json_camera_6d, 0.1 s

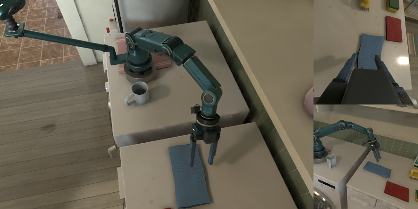R 146 188 741, -4 91 41, -98 5 -21, 57. Camera 810, -3 -54 -84
{"arm": {"position": [0.146, 0.188, 0.741], "rotation": [0.212, 0.414, -0.885, -0.976, 0.049, -0.211], "gripper": 0.057}}

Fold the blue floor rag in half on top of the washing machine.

{"arm": {"position": [0.141, 0.139, 0.725], "rotation": [0.160, 0.523, -0.837, -0.987, 0.104, -0.124], "gripper": 0.069}}
